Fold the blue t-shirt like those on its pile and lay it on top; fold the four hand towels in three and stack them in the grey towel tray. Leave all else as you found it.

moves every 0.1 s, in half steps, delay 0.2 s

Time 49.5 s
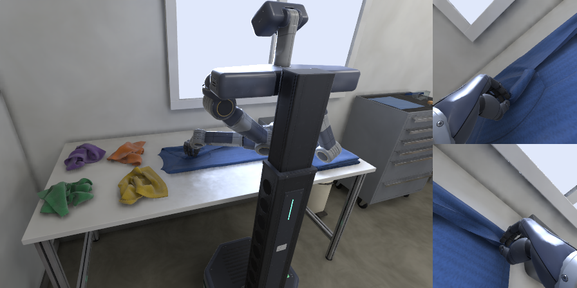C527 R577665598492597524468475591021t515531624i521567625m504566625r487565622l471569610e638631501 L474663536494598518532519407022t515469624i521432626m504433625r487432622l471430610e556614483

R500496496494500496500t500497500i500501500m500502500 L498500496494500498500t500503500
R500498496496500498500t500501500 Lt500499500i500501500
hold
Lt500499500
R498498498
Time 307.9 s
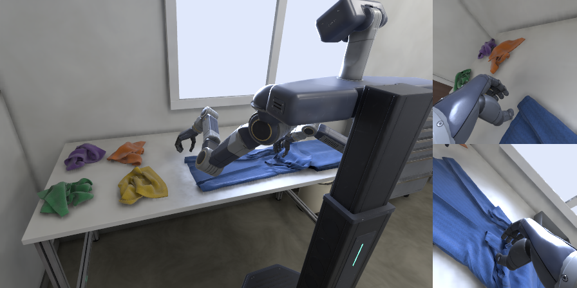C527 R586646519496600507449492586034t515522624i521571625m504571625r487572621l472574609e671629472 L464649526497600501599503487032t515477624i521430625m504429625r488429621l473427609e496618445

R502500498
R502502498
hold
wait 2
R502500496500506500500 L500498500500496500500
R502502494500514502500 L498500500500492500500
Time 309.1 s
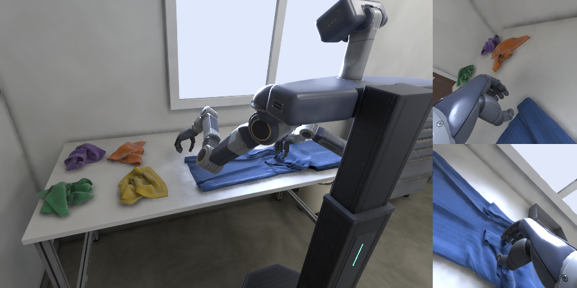C527 R587649517497600508467491594034t515522624i521571625m504571625r487572621l472574609e666633468 L463650527497600500600503498032t515477624i521430625m504429625r488429621l473427609e497617449

R504522492502532500500 L498512502500480500500
R504524494502530500500 L498516500500482500500
R502526492500530500500 L496518502500482500500
R502530492500528500500 L498524502500482500500
R502534494500526500500 L498528500500484500500
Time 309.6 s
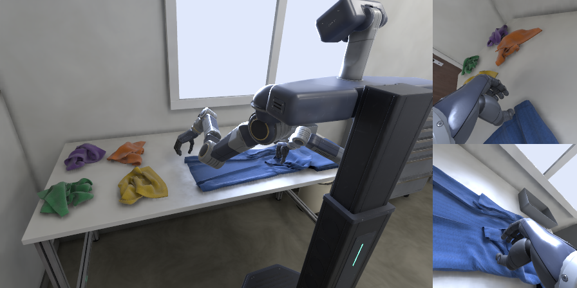C527 R587655516499600510496490599034t515522624i521571625m504571625r487572621l472574609e658637462 L461655528497600499599503516032t515477624i521430625m504429625r488429621l473427609e499614455

R502534496500518500500 L500530500500488500500
R502532496500512500500 L500528500500492500500
R504524498 L502524500
R502518498 L502516498
L502508498
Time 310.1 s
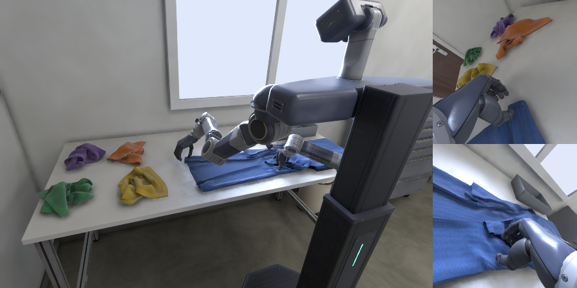C527 R587664515501600510512490599034t515522624i521571625m504571625r487572621l472574609e656638460 L461663528498600499596503526032t515477624i521430625m504429625r488429621l473427609e501613458

R502502498
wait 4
L502498498
hold
hold
R502500502t499489500i500509500m500509500r500509500l500509500
R502502504t499478500i500518501m500518501r500516501l501514500 L502500498
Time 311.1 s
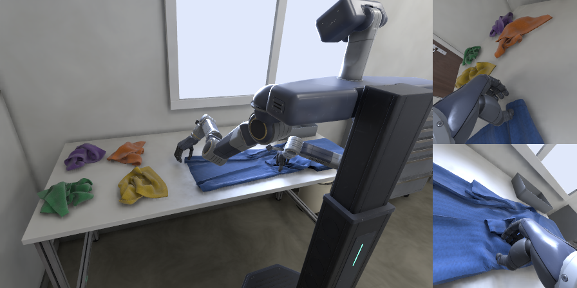C527 R587665515501600510511490599034t515523624i521571625m504571625r487572621l472574609e657637461 L461664528498600499597503526032t515477624i521430625m504429625r488429621l473427609e502614458

R502502504t500468498i500524500m500522500r501520501l501518498
R502502504t501463494i500525499m500525500r500524500l500518495 L502500498
R502502504t501469491m500518499l500513495 L502500498
R502500504t501482493r500511499l499509495 L502502498
R502498504t501494497m500503500
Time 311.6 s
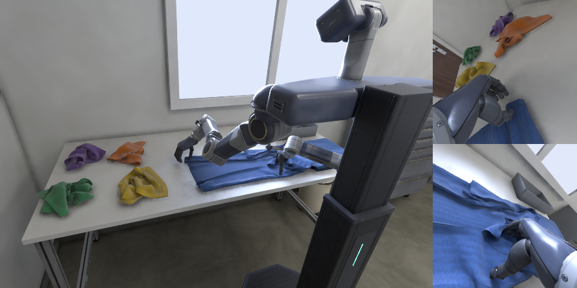C527 R588665517501600510511490599096t515480620i521605625m504603626r487602622l473599605e657637460 L461665528498600499597503526032t515477624i521430625m504429625r488429621l473427609e502614458

R502498506t501506503 L500500498
R502498506t500512505r500501500 L500500498
R502498504t499512505 L502500498
R502498504t499508503 L502500498
R502500506 L502500498
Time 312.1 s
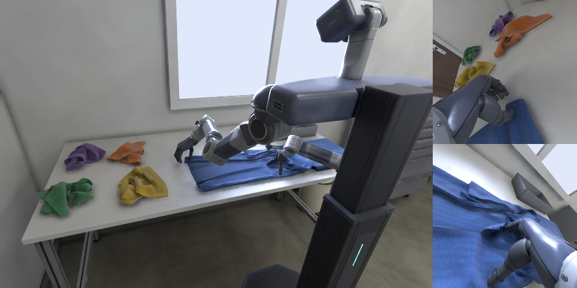C527 R588665518501600510511490599096t516484621i521604625m504606626r488607622l472604602e656638460 L461665528498600499597503526032t515477624i521430625m504429625r488429621l473427609e502614458

R502500506t500503501
R502498506
R502498506
R502500504
R502498504
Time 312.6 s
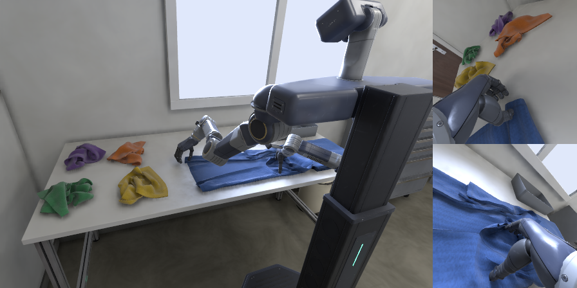C527 R588665520501600510511490599096t515488623i521604625m504606626r488607622l472604602e655638459 L461665528498600499597503526032t515477624i521430625m504429625r488429621l473427609e502614458

R502498504
R502498504
R504498506t500499500
R504500506
R502500504
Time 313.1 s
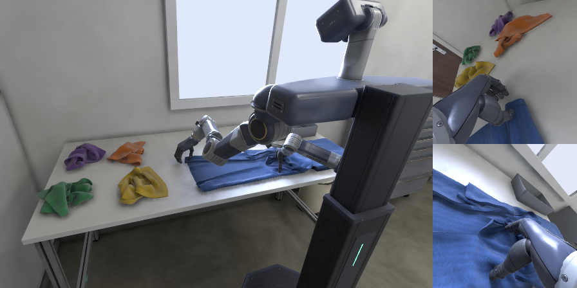C527 R588665522501600510511490599096t515488623i521604625m504606626r488607622l472604602e654638458 L461665528498600499597503526032t515477624i521430625m504429625r488429621l473427609e502614458

R502498504
R502498504
R502498502
hold
hold
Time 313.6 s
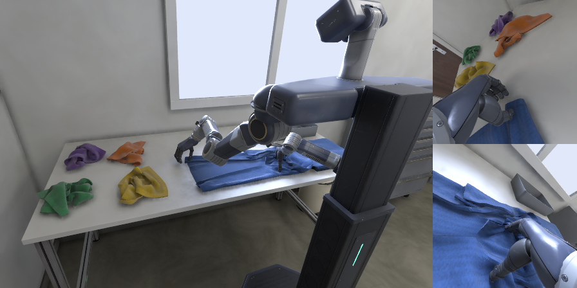C527 R588665524501600510511490599096t515487623i521604625m504606626r488607622l472604602e652639457 L461665528498600499597503526032t515477624i521430625m504429625r488429621l473427609e502614458

hold
R502500498
R502496502498500500500
R502492508492500502500
R504494512486500502500
R506494520482500502500
R507494534484500502500 L502500500
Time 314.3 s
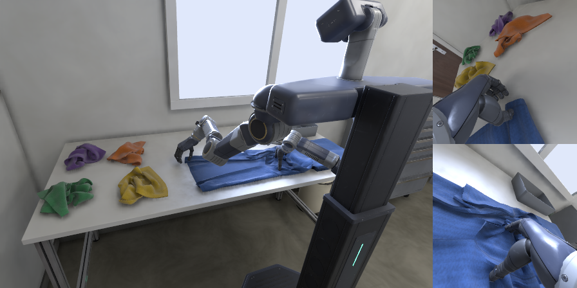C527 R588664525500600504511496599096t515487623i521604625m504606626r488607622l472604602e649639457 L461665528498600499597503526032t515477624i521430625m504429625r488429621l473427609e502614458

R509494544490500502500
R507490542494500500500
R502484530
R498474520 L500498496
R498460516500500502500
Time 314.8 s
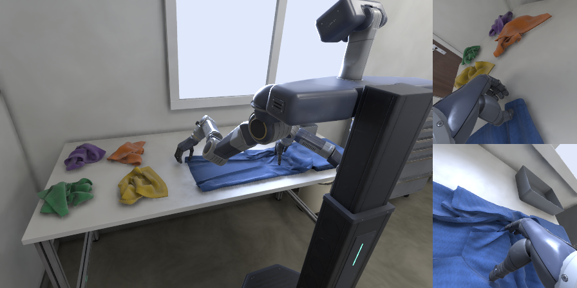C527 R589661535500600494511506599096t515487623i521604625m504606626r488607622l472604602e651635474 L461666528497600499597503526032t515477624i521430625m504429625r488429621l473427609e502614458

R496458512500492502500
R494468512502480500500
R496482510502480500500
hold
R500498498
